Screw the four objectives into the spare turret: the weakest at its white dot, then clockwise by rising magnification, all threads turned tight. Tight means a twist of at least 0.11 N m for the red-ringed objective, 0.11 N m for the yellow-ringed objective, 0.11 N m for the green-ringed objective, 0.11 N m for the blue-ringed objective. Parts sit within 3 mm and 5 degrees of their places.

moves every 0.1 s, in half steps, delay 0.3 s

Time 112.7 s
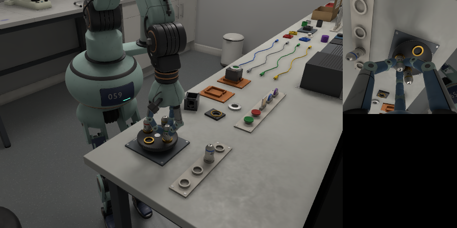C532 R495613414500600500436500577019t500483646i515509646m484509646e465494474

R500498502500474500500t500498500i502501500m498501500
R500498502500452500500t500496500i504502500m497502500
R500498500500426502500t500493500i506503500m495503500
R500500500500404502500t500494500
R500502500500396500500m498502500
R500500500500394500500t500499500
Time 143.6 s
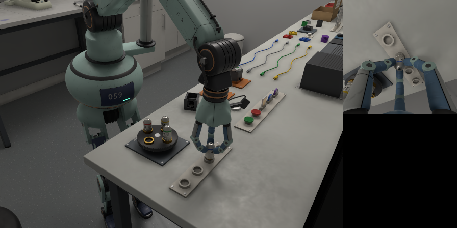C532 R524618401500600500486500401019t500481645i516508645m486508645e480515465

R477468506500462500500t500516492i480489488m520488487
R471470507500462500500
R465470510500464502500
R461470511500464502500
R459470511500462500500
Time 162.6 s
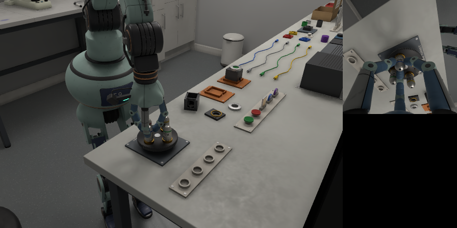C532 R483612413500600500512500599020t500482646i516509646m484510646e459492474

R500498500500610500500
R500498500500608500500i489495494m510493495
R500498500500608498500t500508496m509493495
R502498500500608498500
R502498500500608500500
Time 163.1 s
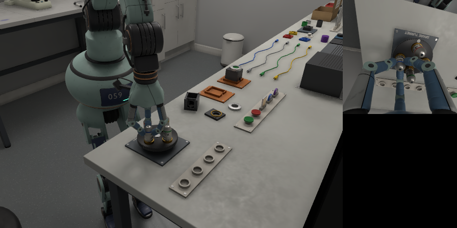C532 R482612413500600500589500545019t500483646i516509646m484510646e459492474

R500498500500606500500t500509496i488494494m510493495
R500498500500606500500t500510496i487494494m511492494
R500498498500608500500t500511495i487494493
R500498498500608500500
R500498500500610498500t500510495
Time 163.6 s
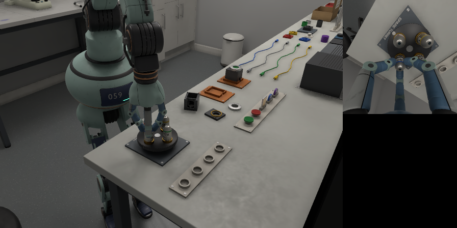C532 R483612413500600500586500449019t500483646i516508646m484509646e459492474

R500498500500610498500
R500498498500606500500
R500498498500606500500
R500498500500606500500
R500498500500608500500t500511495i486494493m512492493
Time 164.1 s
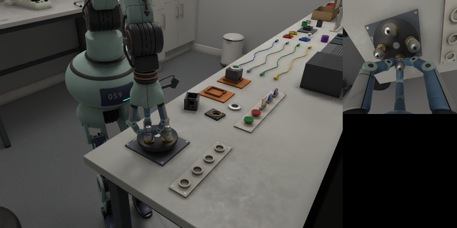C532 R483612413500600500502500400019t500483646i516508646m484509646e459492474

R500498500500606500500
R500498500498606500500
R498498500498606500500
R498498500500610500500
R500498500500608500500
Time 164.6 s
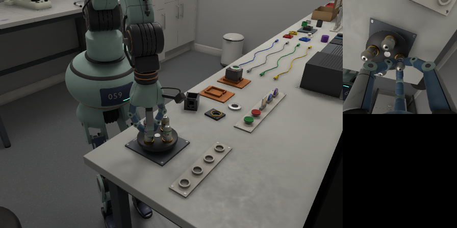C532 R483612413500600501418500443019t500483646i516508646m484509646e459492474

R500498500500610500500
R500498500500608500500
R498498500500606500500
R498498500500602500500
R500498500500564500500
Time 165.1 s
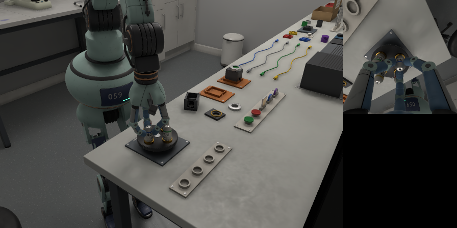C532 R483612413500600501408500539019t500483646i516508646m484509646e459492474

hold
hold
hold
hold
R500496500
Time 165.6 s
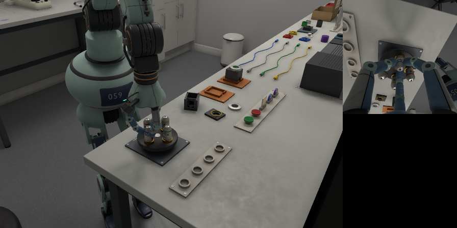C532 R483612413500600501445499584019t500483646i515509646m484509646e459492474

hold
Ri487493493
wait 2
R500496500500498500500t500506498i493496497m506496497
R500496500500492500500t500499500i499500500m501500500
R500496500500476500500t500498500i502501500m498501500
R500496500500454500500t500496500i504502500m497502500
R500498500500426500500t500494500i505502500m496503500
R500500500500406500500i505502500m496503500
R500502500500394500500i503502500
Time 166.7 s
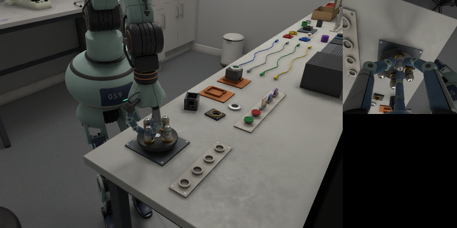C532 R483612413500600501438499578022t500481646i516510647m482509647e459492474

R500500500500392500500
R500500500500392500500t500499500
R500500500500392500500
R500500500500392500500
R500500500500392500500
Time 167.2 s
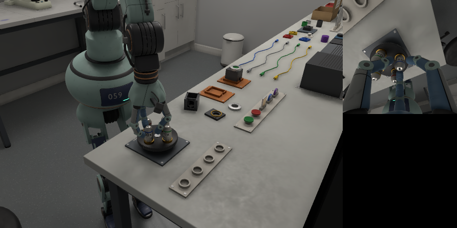C532 R483612413500600500400500505034t500475646i522512646m478512646e459492474

R500500500500394500500
R500500500500392500500
R500500500500392500500
R498500500500394500500
R498500500500392500500
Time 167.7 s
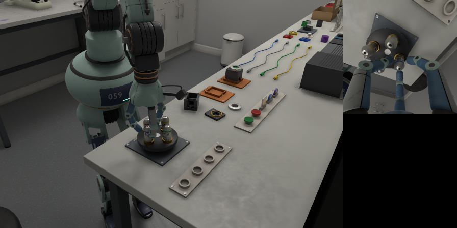C532 R483612413500600500442500418034t500475646i522513646m478513646e459492474

R500500500500392502500
R502500500500392502500
R500500500500392500500
R500500502500394500500
R500500502500392500500
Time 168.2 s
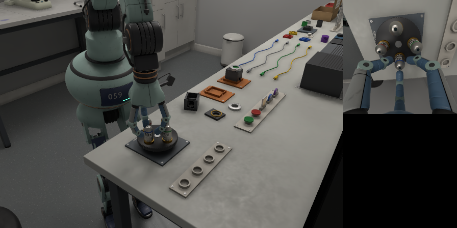C532 R482612413500600500538500408034t500475646i522513646m478513646e459492474

R500500500500392500500
R500500498500392500500
R500500500500392500500
R500500500500394502500
R500500500498392502500
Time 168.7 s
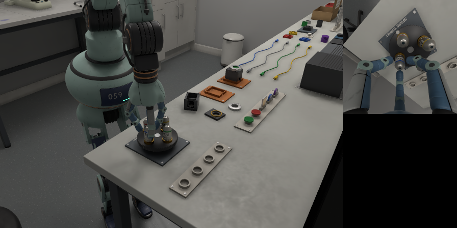C532 R483612413500600500598500482034t500475646i521513646m478513646e459492474

R500500500500394500500
R500500500500394500500
R500500500500394500500
R500500500500392500500
R500500502500400500500
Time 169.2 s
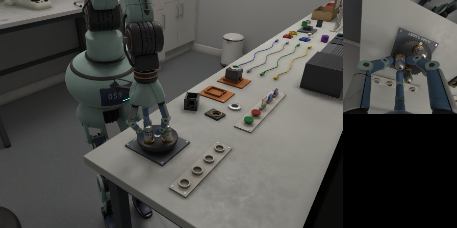C532 R483612413500600500567500574034t500475646i521513646m478513646e459492474

R500500500500438500500
R500500500500476500500
hold
hold
hold
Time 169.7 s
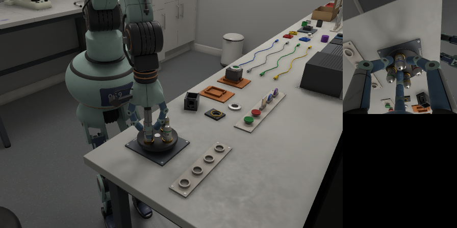C532 R483612413500600500487500599034t500475646i521513646m478512646e459492474

hold
hold
R500502500
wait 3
R500500500500502500500t500505500i497498500m504498500
R500500500500504500500
R500500500500508500500i496498500
R500500500500512500500t500505500i496498500m504498500
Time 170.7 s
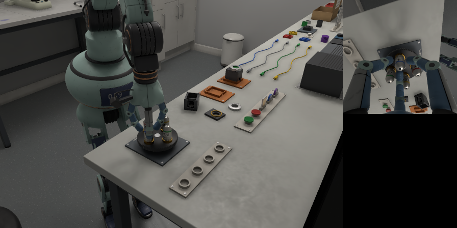C532 R483612413500600500486500599034t500475646i521513646m478512646e459492474

R500500500500524500500i496498500m504498500
R500500500500540500500t500501500i499499500m501499500
R500500500500568500500t500505498i493496497m507496497
R500500500500594500500t500510495i487493493m512492493
R500500500500604500500t500511494i486493492m514491492
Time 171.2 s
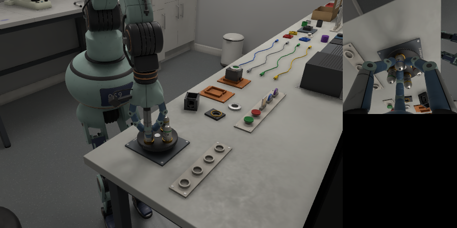C532 R483612413500600500497500600023t500481647i517510646m483510647e459492474

R500500500500606500500t500510495
R500498500500608500500t500510495i486493493
R500498500500608500500m513491492
R502498500500606500500i485493492
R502498500500608500500
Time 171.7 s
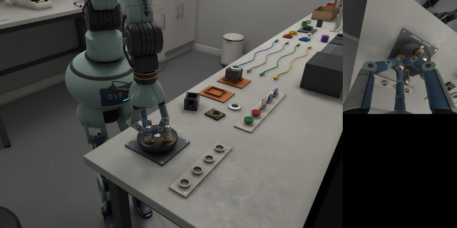C532 R482612413500600500572500570019t500483646i516508646m485509646e459492474

R500498498500608500500
R500498498500608498500
R500498498500610498500
R500498498500608500500
R500498498500606500500t500511495i485495493m513491493
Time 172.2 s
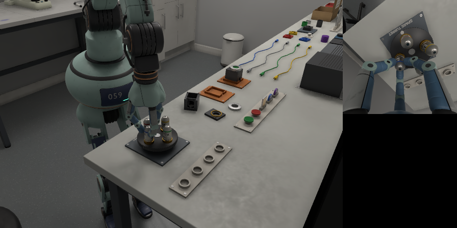C532 R483612413500600500597500477019t500483646i516508646m485509645e459492474

R500498498500608500500
R500498498500608500500
R500498498498606500500
R500498498498608500500
R500498498500608500500
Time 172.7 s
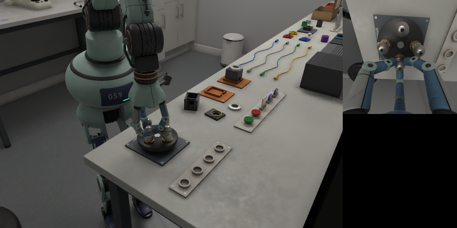C532 R483612413500600500532500405019t500483646i516508646m485509645e459492474

R500498498500608498500
R500498498500608498500
R498498500500610500500
R500498500500608500500
R500498500500608500500
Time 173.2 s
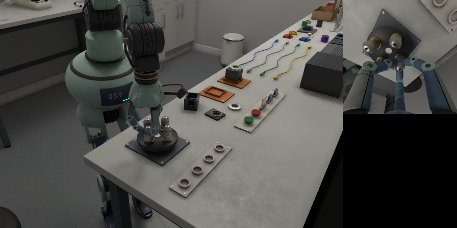C532 R483612413500600500438500421019t500482646i515508645m484508646e459492474

R498498500500608500500
R500498500500610500500
R500498500500608500500
R500498500500606500500
R500498500500600500500
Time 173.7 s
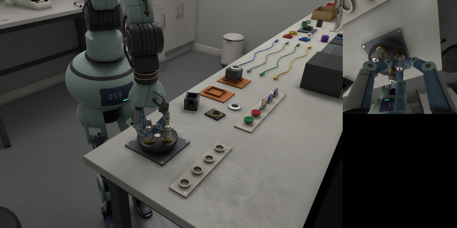C532 R483612413500600501400500510019t500483646i515509646m484509646e459492474

R500498500500564500500
hold
hold
Rm514490492
hold
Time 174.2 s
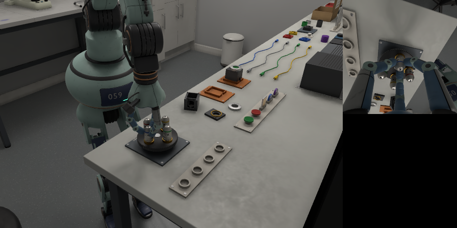C532 R483612413500600501444500583019t500483646i515509646m484509646e459492474

Rt500509496i488495494m511491493
R500496500
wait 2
Rt500507497i491496496m509494495
R500496500498494500500t500502499i497499499m503498499
R500496500498474500500t500499500i501500500m499500500
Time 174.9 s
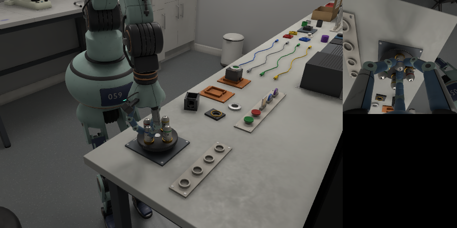C532 R483612413500600501445500583019t500483646i515509646m484509646e459492474

R500496500500452500500t500497500i503501500m497501500
R500498500500428500500t500495500i504502500m496503500
R500500500500408500500
R500502502500398502500i503502500m498502500
R500502502500396502500t500498500i502501500m499501500
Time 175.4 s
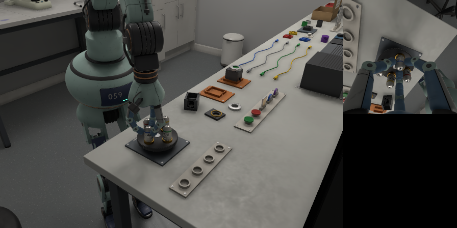C532 R483612413500600500425500566024t500481646i517510646m481509646e459492474

R500500500500394500500t500498500i502501500
R500500500500396500500m500501500
R500500500500394500500
R500500500500394500500i501500500
R500500500500396502500
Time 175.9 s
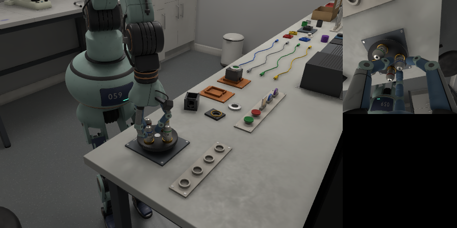C532 R483612413500600500403500478032t500476646i521512646m478512646e459492474

R500500500500396502500
R500500500500396500500m499500500
R500500500500396500500
R500500500500394500500
R500500500500396500500
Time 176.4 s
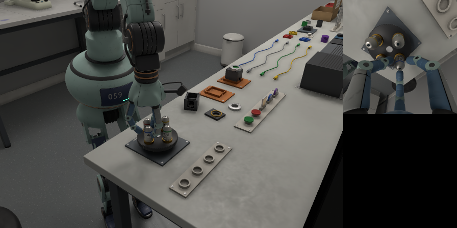C532 R483612413500600500464500407033t500475646i522513646m479512646e459492474

R500500500500394502500
R500500500500394502500
R500500500500394500500
R500500500500396500500i502500501
R500500500500394500500
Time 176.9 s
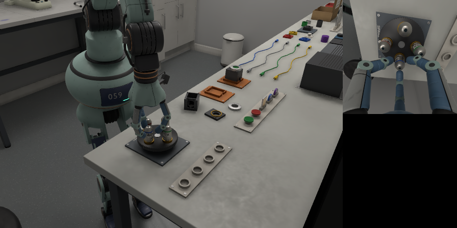C532 R483612413500600499558500418033t500475646i521513646m478512646e459492475

R500500500500396502500
R500500500500396502500
R500500500500398500500
R500500500500398500500
R500500500500396500500
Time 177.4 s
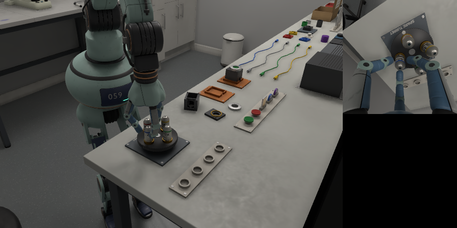C532 R483612413500600500600500503034t500475646i522513647m478512646e459492474

R500500500500394500500
R500500500500394500500
R500500500500394500500
R500500500500402500500m500501500
R500500500498438500500
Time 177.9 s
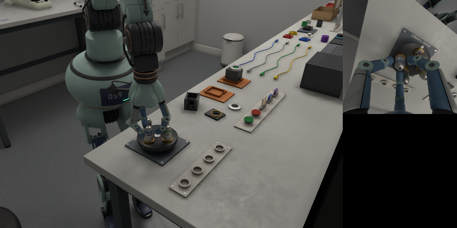C532 R483612413501600500555499584034t500475646i522513647m478512646e459492474

R500500500498478500500
hold
hold
hold
hold
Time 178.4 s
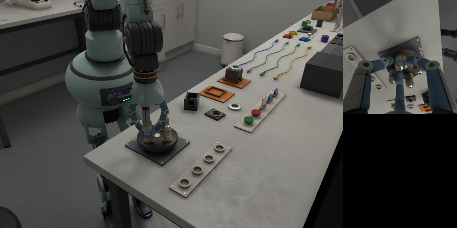C532 R483612413500600500500500600034t500475646i522513647m478513646e459492474

hold
R500502500
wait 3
R500500500500502500500t500504501i495497500m504498501
R500500500500504500500
R500500500500508500500t500504500m504498500
R500500500500512500500t500506500i495497500m505497500
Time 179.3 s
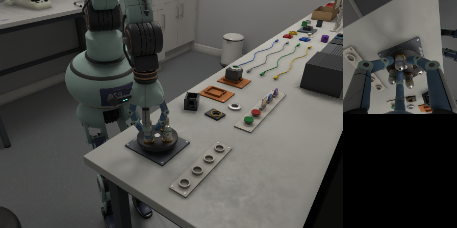C532 R483612413500600500501500600034t500475646i522513647m478513646e459492474

R500500500500524500500t500504499i496497498m505497498
R500500500500540500500t500509496i488493494m512493494
R500500500500570500500t500510495i486492492m514492492
R500498500500596500500t500508496i488494494m511492494
R500498500500606500500t500509496i487494494m512492494
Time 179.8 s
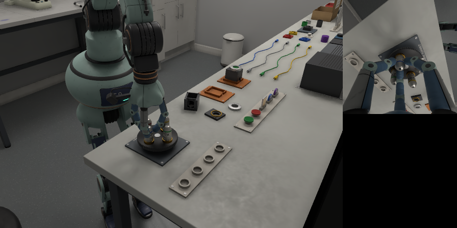C532 R483612413500600500516500599022t500482647i517509647m483510647e459492474

R500498500500610500500t500511495i484493492m514490492
R500498500500610498500t500512494i482492490m516489490
R500498500500608498500t500513494
R500498500500610500500
R502498500500612500500
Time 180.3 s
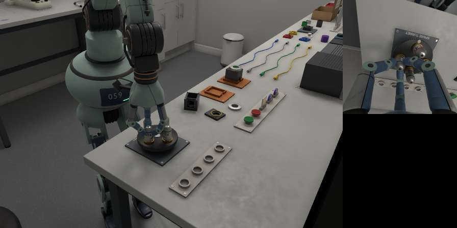C532 R483612413500600500588500548019t500483646i516508646m485509646e459492474

R502498498500608498500
R500498498500612498500
R500498498500612500500
R500498498500610500500
R500498498500608498500
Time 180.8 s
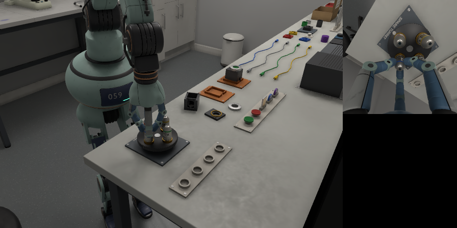C532 R483612413500600500587500451019t500483646i516508646m485509646e459492474

R500496498500610498500
R500496498500610500500
R500498498500604500500
R500498500500566500500
R500496500500524500500
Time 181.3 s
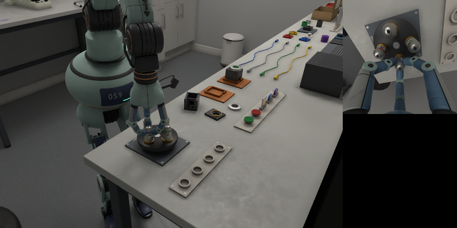C532 R483612413500600500503500400019t500483646i516508646m485509646e459492474

Rt500511495i485494493m513491493
Rt500508496i488496495m510492495
R500498498498502500500
R500498498498520500500
R500498500500538500500m511493494
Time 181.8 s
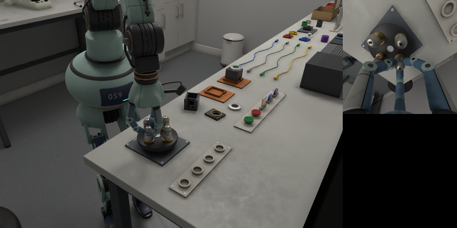C532 R483612413500600501464500407019t500483646i516508646m484509646e459492474

R500498500500546500500
R500498500500548500500
R500498500500548500500
R500498500500548498500
R500498500500548498500
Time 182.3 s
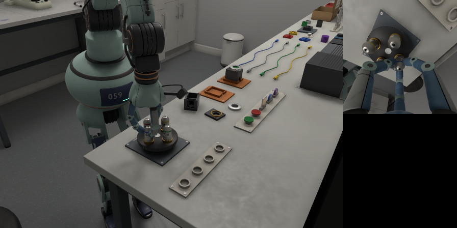C532 R483612413499600500440500420019t500482646i515509646m484508646e459492474

R500498500500548500500
R500498500500548500500
R500498500500548500500t500509496i488495494m511492494
R500498500500548500500t500511495i486495493m513490492
R500498500500548500500t500512494i484495491m514488491
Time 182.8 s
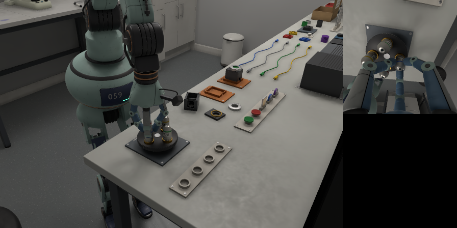C532 R483612413500600500411500454019t500482646i516508646m484509646e459492474

R500498500500548500500t500512494i482496491m514486490
R500498500500548500500i482497491
R500498500500548500500t500512494i481498491m513484490
R500498500500546500500m513483490
R498498500500536500500t500513494i480499491m512481490
